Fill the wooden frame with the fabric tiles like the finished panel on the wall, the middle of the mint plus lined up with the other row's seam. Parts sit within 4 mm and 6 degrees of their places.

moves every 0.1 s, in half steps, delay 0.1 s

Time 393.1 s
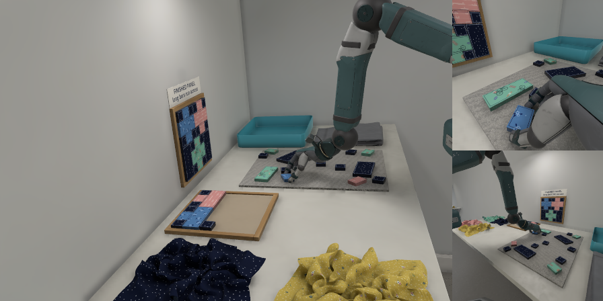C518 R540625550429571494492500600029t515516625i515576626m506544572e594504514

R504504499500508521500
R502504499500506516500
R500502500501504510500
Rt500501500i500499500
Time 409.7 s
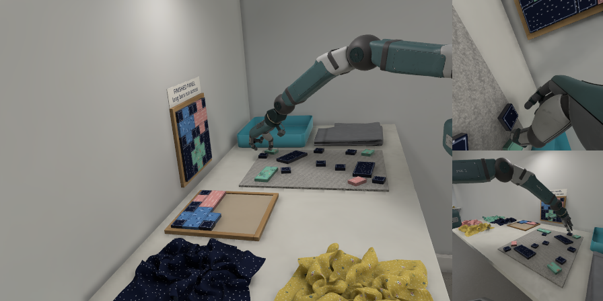C518 R524619614514589544405500531027t515518625i515576625m506544574e595529527

R499522496
R499526498
R499522498
R502514499
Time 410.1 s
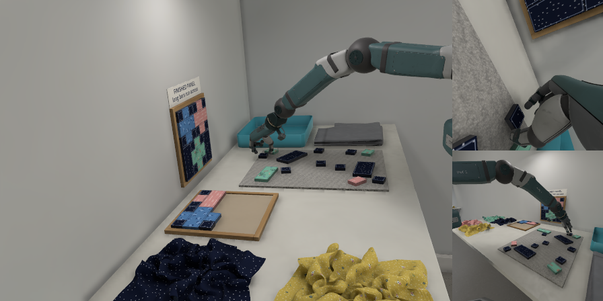C518 R523624613514589543405500531027t515518625i515576625m506544574e595532527

R500506500
R500502500
hold
Rt500506500i500495500
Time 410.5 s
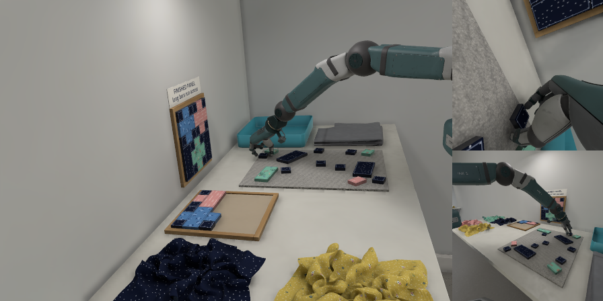C518 R523625613514589543405500531027t515518625i515576625m506544574e595532527

hold
Rt500506500i500495500
Rt500505500i500495500
Rt500505500i500495500
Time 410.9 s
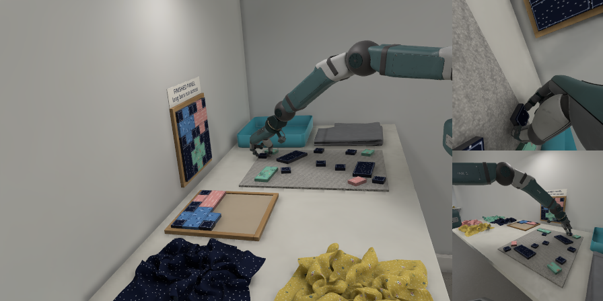C518 R523625613514589543405500531018t515524625i515571626m506544574e595532527

Rt500502499i500499499
R500498500i500499499m500500499
R500490500
R500478497m500500498
R495464486497500500500
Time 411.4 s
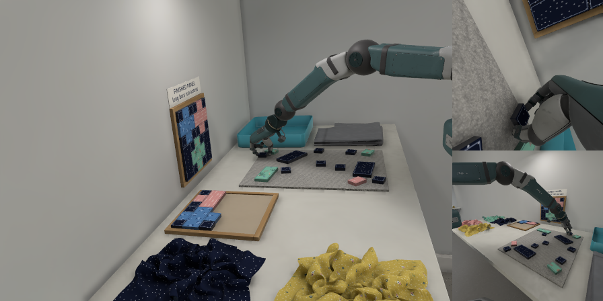C518 R523623613514589544405500531018t515524624i515571625m506544573e595530527

R488458468496500501500
R480464441491500502500
R471478416490498504500
R467490402487498503500
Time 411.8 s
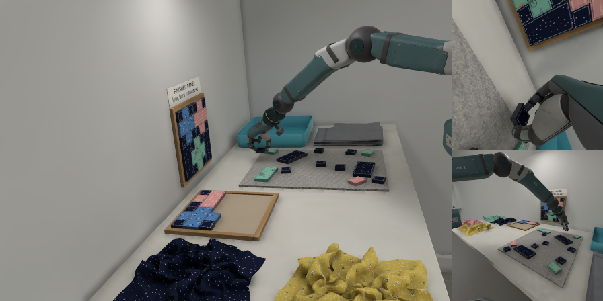C518 R520616602512591539405500531018t515524624i515571625m506544572e593519522

R464496396487500503500
R464498393484500503500
R464498393484500503500
R463498394486500505500
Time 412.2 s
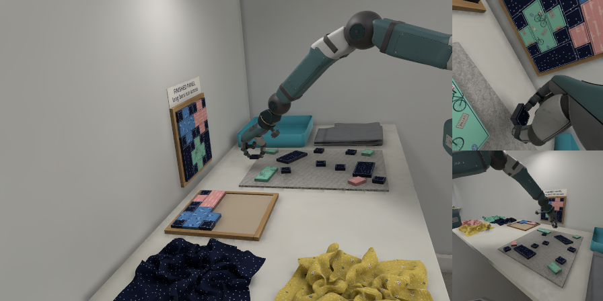C518 R512615580510595530405500530018t515524624i515571625m506544572e590511514

R463498394486500505500
R464500393486500505500
R463498394486500505500
R463498394486500505500
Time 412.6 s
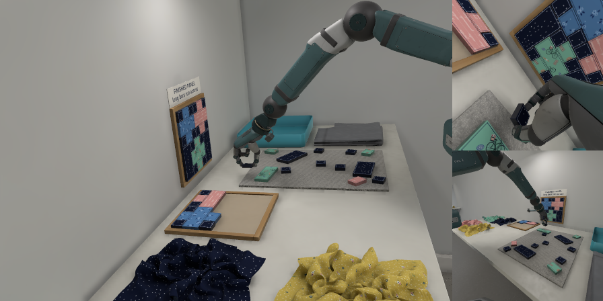C518 R505615558506598521405500530018t515524624i515571625m506544572e586506505

R461498393484500503500
R463500391484500503500
R463498391486500505500
R463498391486500505500
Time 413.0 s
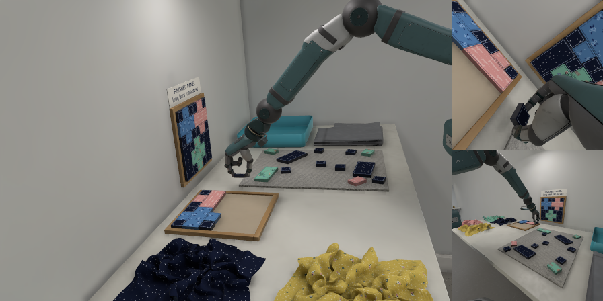C518 R497615536503599511405500531018t515524624i515571625m506544572e583503496

R464500393486500505500
R463500394486500505500
R464502396486500505500
R468512406487500503500
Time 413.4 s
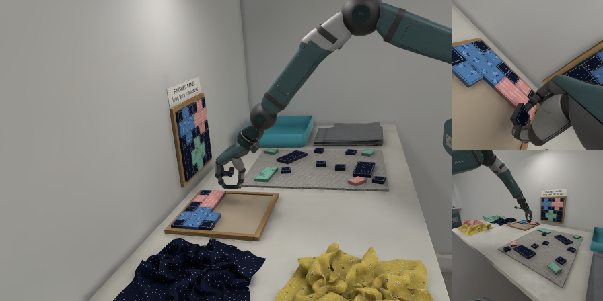C518 R490615514500600501405500531018t515524624i515571625m506544572e579502487

R474524422490500504500
R483534451
R493538477
R496532490498500501500
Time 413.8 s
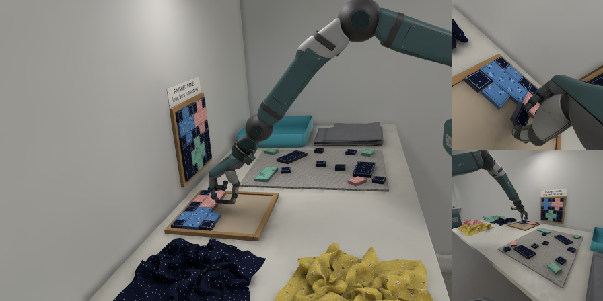C518 R486621503499600496405500531018t515524624i515571625m506544572e576507483

R496524490
R496514490
R499508493
hold
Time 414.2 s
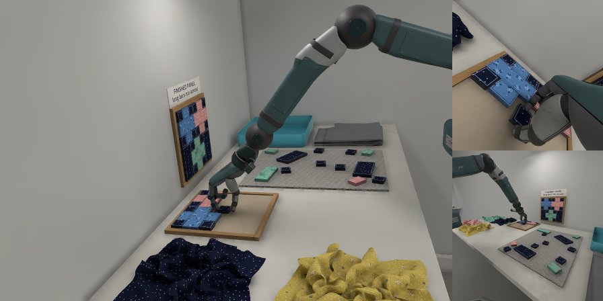C518 R486625501498600496405500531018t515524624i515571625m506544572e575509483

R500502500500502500500
hold
R500500500
R499500498500500500500
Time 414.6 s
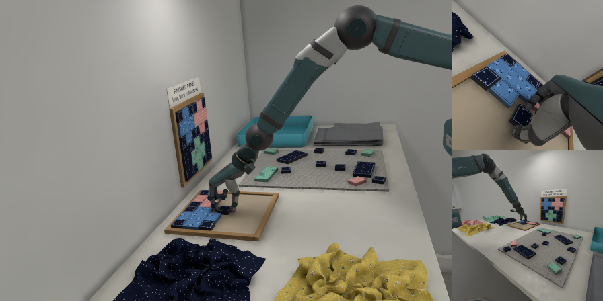C518 R486625501498600495405500532018t515524624i515571625m506544572e574509483

R499498493498500501500
R498494489498502501500
R497494487497502500500
R498498489
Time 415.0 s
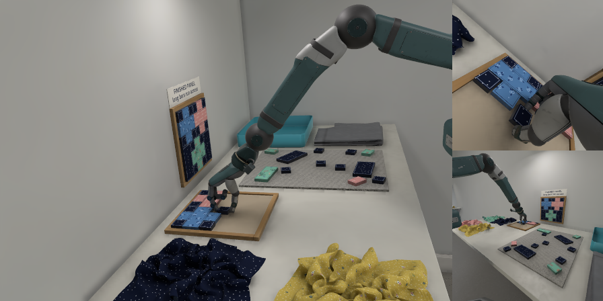C518 R485624499498600494405500532018t515524624i515571625m506544572e575509482

R499502493
R500504497t500501500
Ri500499500
Rt500499500i500501500
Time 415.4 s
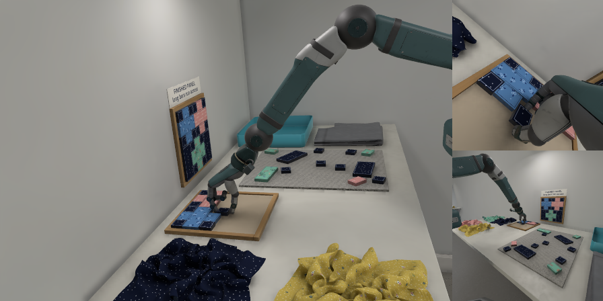C518 R485625498498600494405500532018t515524624i515571625m506544572e574509481

Rt500497500i500504500
hold
Rt500496500i500502500
Rm500500501
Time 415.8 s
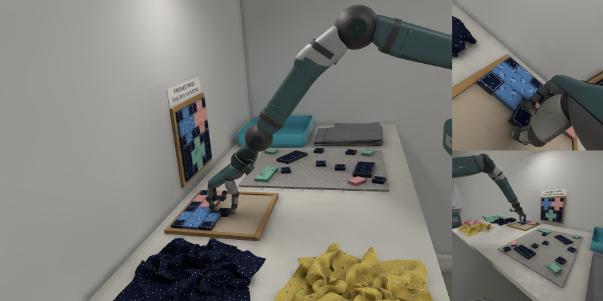C518 R485625498498600494405500532024t515520624i515575625m506544572e574509481

Rm500500502
Ri500501500
hold
R500500500500500503500
R500498500502500509500t500499500
R502494499503500516500
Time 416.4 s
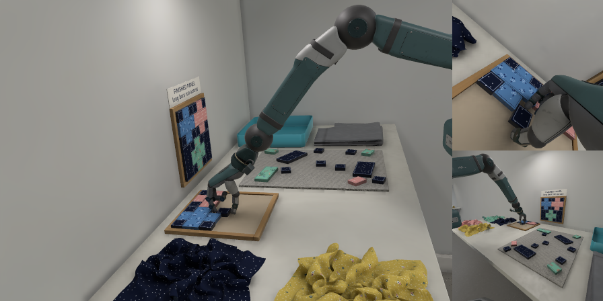C518 R485625499497600494405499532025t515519624i515575625m506544574e574509481

R506492498506500522500
R507492496507500529500
R507492496507500529500
R504492499507500526500
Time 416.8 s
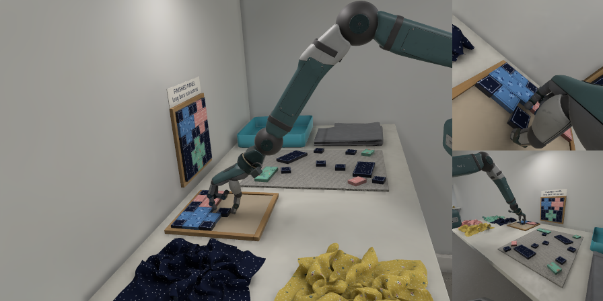C518 R485623498480598498407481532026t515518624i515575625m506544574e575507481

R497496503505500514500
R488500505
R483500505
R486500505500500500500
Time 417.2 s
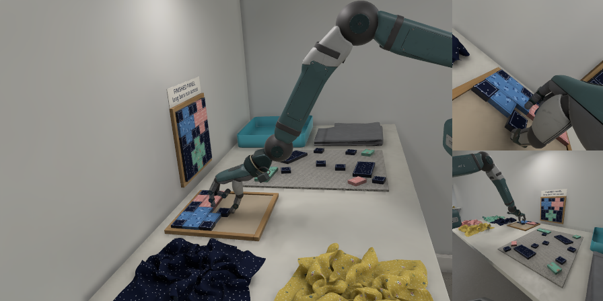C518 R484622499471596500409473531026t515518624i515575625m506544574e575508481

R487500503
R488500505
R487500503
R488500505
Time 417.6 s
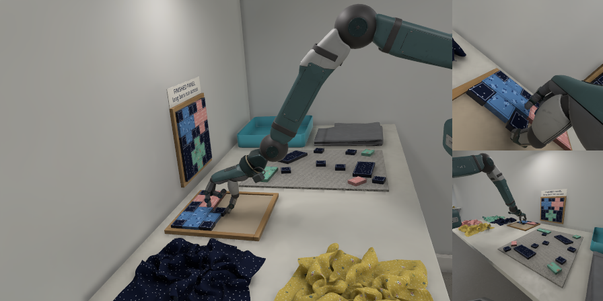C518 R481622500471596500409473531026t515518624i515575625m506544574e574509482

hold
hold
hold
R504490499
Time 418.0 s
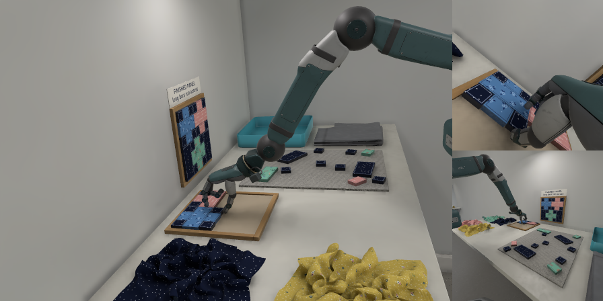C518 R480622500471596500409472531026t515518624i515575625m506544574e574510482

R509482498
R518476505502500499500
R530476516505500496500t500499500i500501500
R551480530508500493500
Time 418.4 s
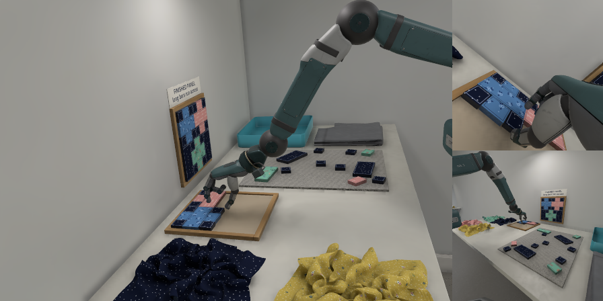C518 R484618501472596502409473531026t515518624i515576625m506544574e577505482

R570488540509500492500
R583494549511502491500
R589498552511502488500
R591500555512502487500
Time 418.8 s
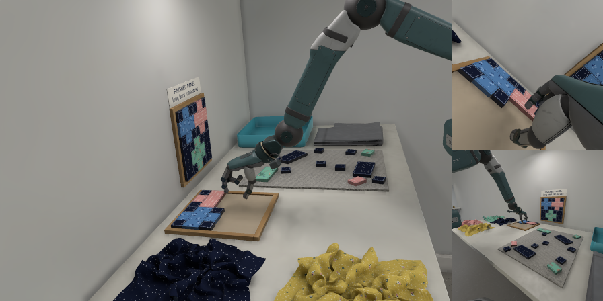C518 R500616511478597509407477530027t515518624i515576625m506544574e583497486

R591500555512500487500
R593502557512502487500
R593500557514502488500
R593500557514502488500
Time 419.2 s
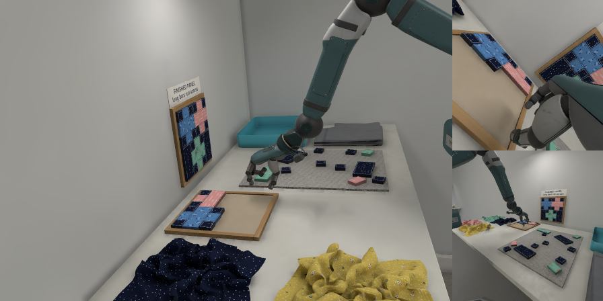C518 R519617522487597518406482529027t515518624i515576625m506544574e590491491

R593500557514502488500
R594500558512504487500
R594500558512504487500
R596502557514504488500
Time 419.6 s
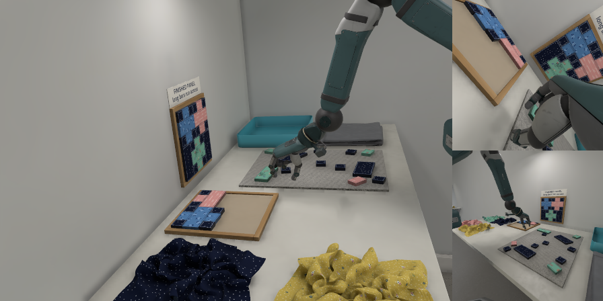C518 R539616534495596527405487529027t515518624i515576625m506544574e597487497

R594502558514504488500
R594500558512504487500
R596500557512506487500
R596502557514506488500
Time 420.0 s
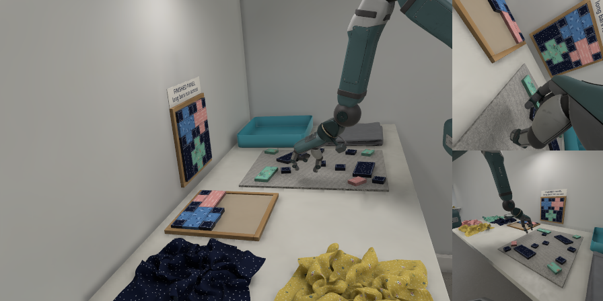C518 R558617545504593535405493531027t515518624i515576625m506544574e604484503

R594504558514506488500
R590508557512506487500
R584508554511506488500
R572508543508506491500
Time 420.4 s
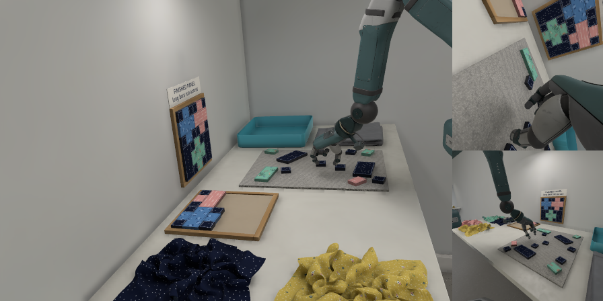C518 R576618556514589543406498535027t515518624i515576625m506544574e611484510

R559506533508506493500
R544506525506504495500
R529504517505502496500
R515502511
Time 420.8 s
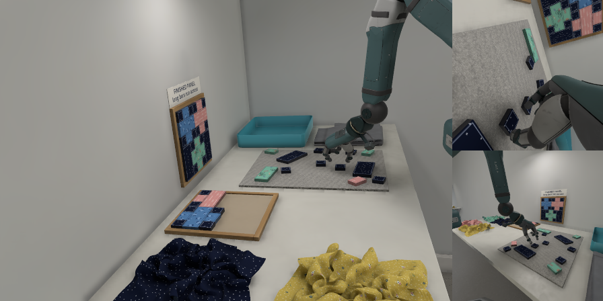C518 R585619562518587546407500537027t515518624i515576625m506544574e615485514

hold
hold
hold
R498508501
R498516501
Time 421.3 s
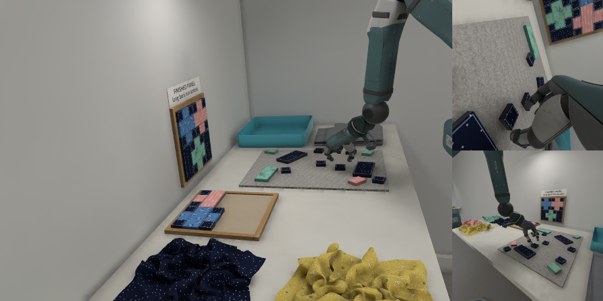C518 R586619562519586547407500538027t515518624i515576625m506544574e615486514

R498522501
R498524501
R500522500
R500514500
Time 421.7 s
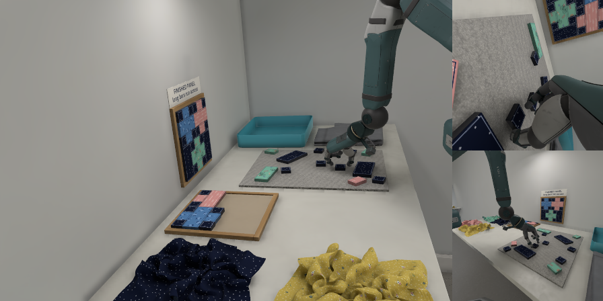C518 R586624563519586547407500538027t515518624i515576625m506544574e613490517

R500506500
R500502500
hold
Rt501505500i500496500
hold
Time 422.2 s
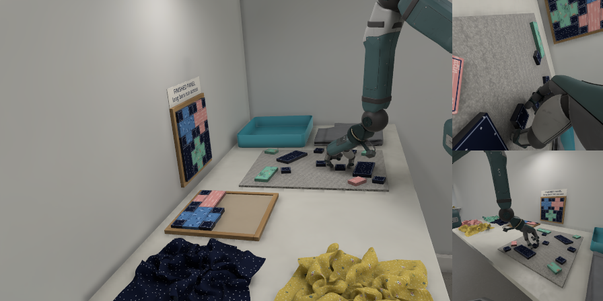C518 R586625563519586547407500538027t515518624i515576625m506544574e612491518

Rt500505500i500496500
Rt500504500i500496500
Rt500504500i500496500
Rt500504500i500496500
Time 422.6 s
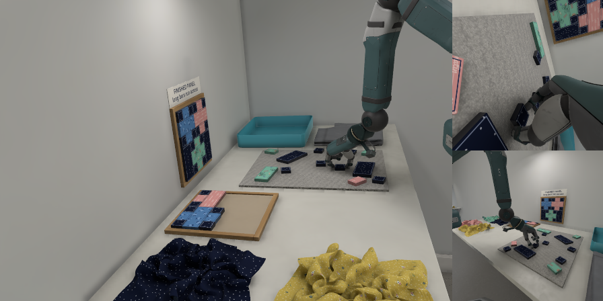C518 R586625563519586547407500538019t515523624i515571625m506544574e612491518

Rt500501500i500499500
Rm500500499
R500494500
R500484500t500502500i500498500m500500498
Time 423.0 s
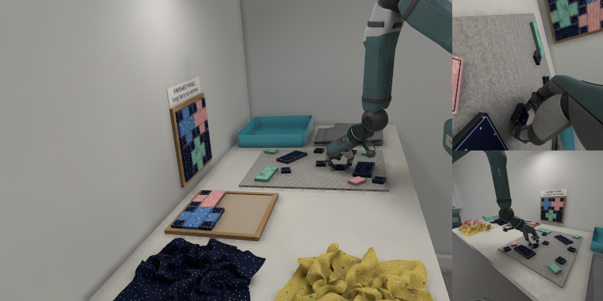C518 R586625563519586547407500538019t515524625i515571625m506544573e613490518

R492470494
R478458487496498501500
R455460476491494502500
R427472463487492503500
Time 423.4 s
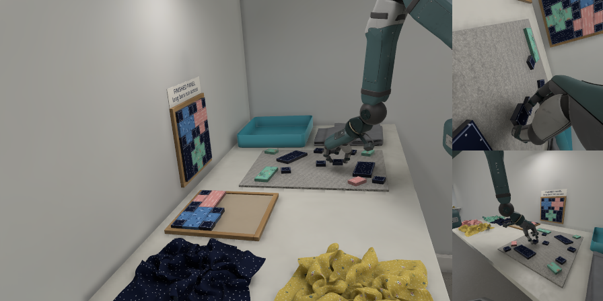C518 R581617560517588544407500536018t515524625i515571626m506544572e614484512

R407486452486490505500
R398494448484490506500
R397496447484492506500
R394496444484494506500
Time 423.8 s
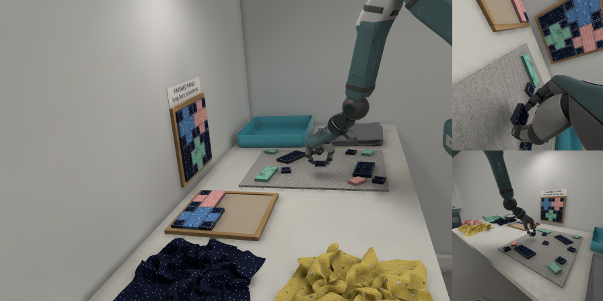C518 R562616550511593536405500530018t515524625i515571626m506544572e607483504

R394498444484494506500
R394498444483496505500
R394498444483498505500
R394498444484500506500
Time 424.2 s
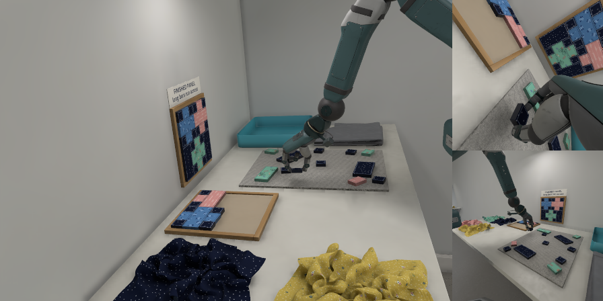C518 R540615539508597525404501527018t515524625i515571626m506544572e599485498

R393498442484502506500
R396498442484502506500
R396498442484504506500
R397498444484506506500
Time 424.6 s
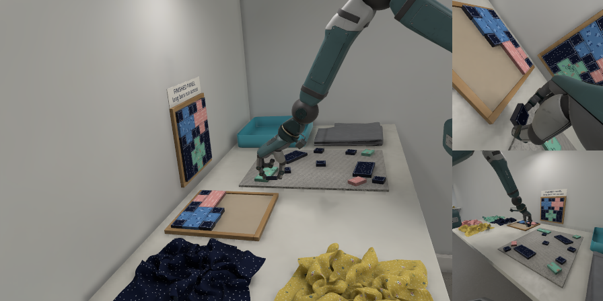C518 R519615527504599513404500528018t515524625i515571626m506544572e591490493

R396498445484506506500
R396498445484506506500
R403506447484508506500
R417516454487508506500
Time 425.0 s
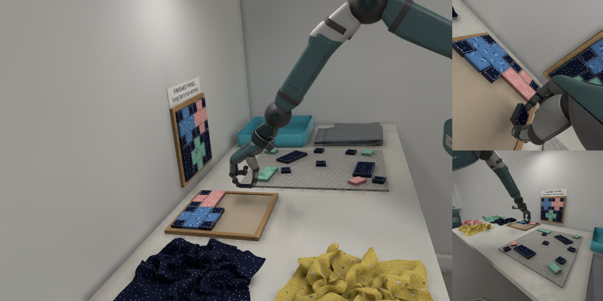C518 R498615516501600501406501533018t515524625i515571626m506544572e582498488

R438528466491506505500
R467538481495502504500
R488538489
R495530488498500501500
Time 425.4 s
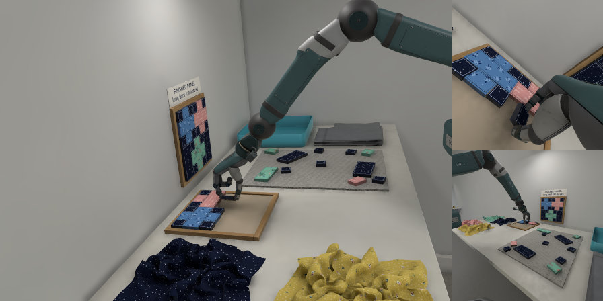C518 R489622511499600497406500535018t515524625i515571626m506544572e577507487

R495518488
R498512491498500501500
R499506496
hold
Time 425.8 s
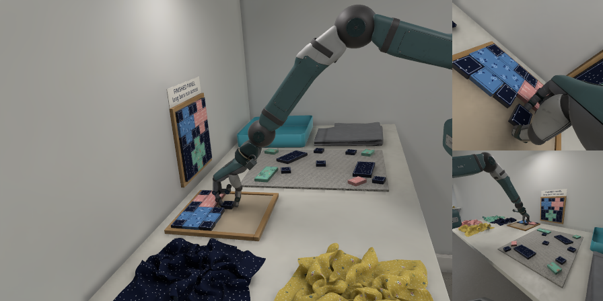C518 R488625509499600496407500536018t515524625i515571626m506544572e576509486

hold
R500500500502498499500
R502498499
R499496493500498500500
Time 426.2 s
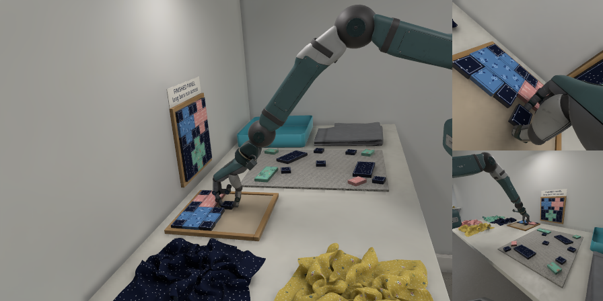C518 R489625509499600496406500535018t515524625i515571626m506544572e576509486

R497496487
R497498487
R498500491
R499502496
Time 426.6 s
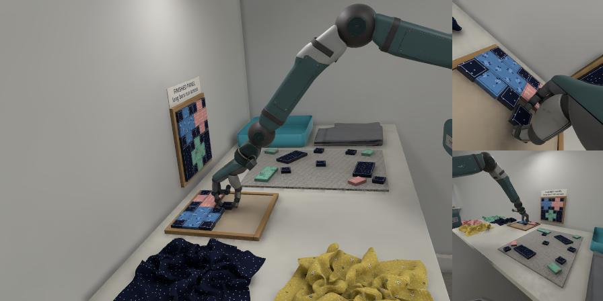C518 R488624507499600496406500534018t515524625i515571626m506544572e576509485

R499504498500500500500
Rt500501500i500499500
Rt500499500i500501500
Rt500497500i500504500
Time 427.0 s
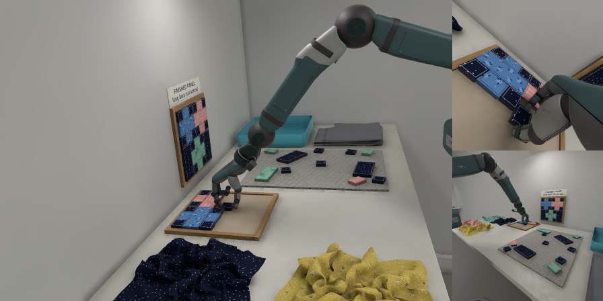C518 R488625507499600496406500534019t515523625i515571626m506544572e575509485

Rt500494500i500506500
Rm500500501
Ri500504500m500500502
Rt500499500i500501500
